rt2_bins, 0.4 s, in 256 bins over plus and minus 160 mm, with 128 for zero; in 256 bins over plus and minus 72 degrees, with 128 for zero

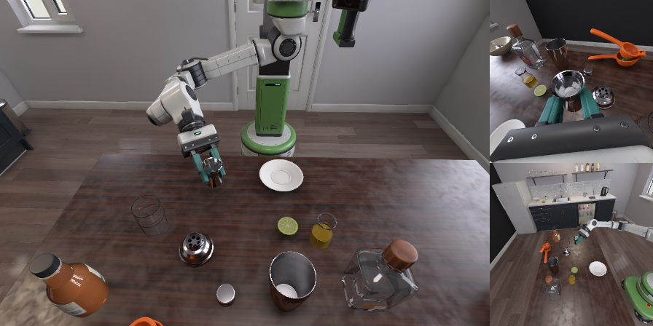R 918 -208 1109, 75 43 -50, 50 -87 0, 33. Camera 1322 -110 1549, -71 -3 -70, -4 100 -1

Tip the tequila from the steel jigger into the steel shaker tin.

0 193 162 132 128 128 119 255
